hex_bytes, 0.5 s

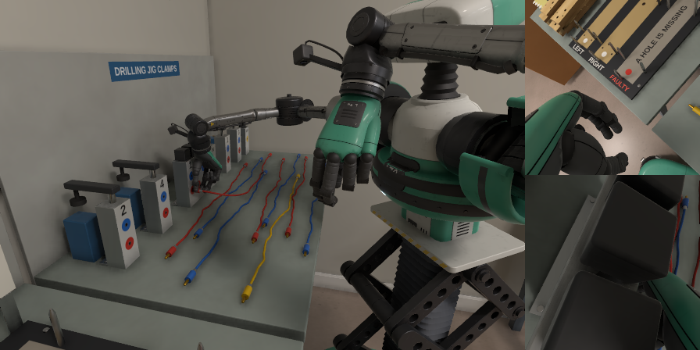R -210 398 936, -21 92 -32, 40 38 83, 25, tips 15 27 124, 24 67 125, 6 67 126, -10 40 66, -22 39 60. L 106 184 432, 8 96 26, 50 -27 82, 24, tips 15 -27 124, 24 -67 125, 7 -67 125, -10 -41 66, -21 -39 60. Base. Camera 1310, 0 35 94, 100 0 0

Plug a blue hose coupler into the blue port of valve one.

65A7A3640800800800BDB800800800800800800800800800800800800800800800800800800800800800BE7800800800800800800800800800800800800800800800800800800
